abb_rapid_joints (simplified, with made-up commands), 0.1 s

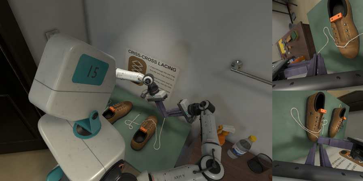R joints 94 37 -89 68 -52 77 24, 563 -107 188, -5 64 -77, -5 77 64, 14. L joints 95 18 -90 77 -66 57 58, 532 -95 185, 5 -64 -77, -6 76 -64, 4. Torso joints 299. Base. Camera -52 -315 924, 56 46 -68, 70 -71 9
T_ROB_R: MoveAbsJ [94.4,36.7,-89.4,67.9,-52.0,76.7,24.2], v10, fine, tool0;
T_ROB_R: g_MoveTo 14.3;
T_ROB_L: MoveAbsJ [94.6,18.0,-89.7,77.4,-66.4,57.3,58.3], v10, fine, tool0;
T_ROB_L: g_MoveTo 3.6;
Set_torso [298.8];
Set_base [0.0,0.0,0.0];

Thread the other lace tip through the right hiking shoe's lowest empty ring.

T_ROB_R: MoveAbsJ [96.0,38.9,-90.5,70.1,-52.5,77.0,30.3], v100, fine, tool0;
T_ROB_L: MoveAbsJ [95.4,17.0,-90.1,76.6,-66.9,58.9,57.0], v40, fine, tool0;
T_ROB_L: g_MoveTo 0.5;
